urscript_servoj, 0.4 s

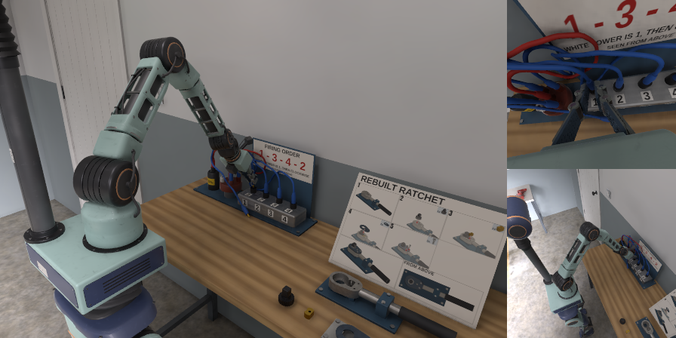R joints -21 42 -13 109 -15 -11 24, 669 110 128, 65 7 -76, 11 -99 0, 14. Torso joints 451. Base. Camera -338 -742 737, 70 59 -40, 65 -76 1
servoj([-0.3707, 0.7256, -0.2198, 1.9068, -0.2642, -0.1944, 0.4230])
rq_move(229)
set_torso([0.451])
set_base([0.000, 0.000, 0.0000])

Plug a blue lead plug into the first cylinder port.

servoj([-0.3723, 0.7492, -0.2226, 1.9015, -0.2583, -0.2114, 0.4225])
rq_move(254)
